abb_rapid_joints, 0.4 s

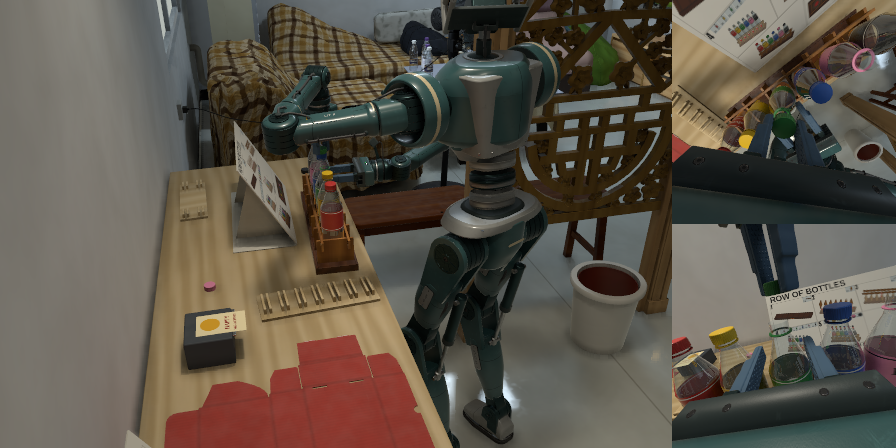R joints 49 3 -101 93 127 37 102, 356 254 205, 48 87 0, 87 -48 1, 53. L joints 78 65 -70 122 91 -100 68, 375 269 286, -1 0 -100, 21 -98 0, 30. Torso joints 470. Base. Camera -1039 1227 971, 72 -51 -48, -59 -80 -4
T_ROB_R: MoveAbsJ [48.6,2.6,-100.8,93.4,127.4,37.4,102.1], vmax, fine, tool0;
T_ROB_R: g_MoveTo 53.4;
T_ROB_L: MoveAbsJ [78.1,65.5,-70.5,122.1,90.9,-100.0,67.9], vmax, fine, tool0;
T_ROB_L: g_MoveTo 30.1;
Set_torso [470.3];
Set_base [0.0,0.0,0.0];

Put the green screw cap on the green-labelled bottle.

T_ROB_R: MoveAbsJ [49.3,-0.4,-100.5,89.4,127.6,36.5,103.5], vmax, fine, tool0;
T_ROB_L: g_MoveTo 0.6;
Set_base [0.1,0.0,0.0];
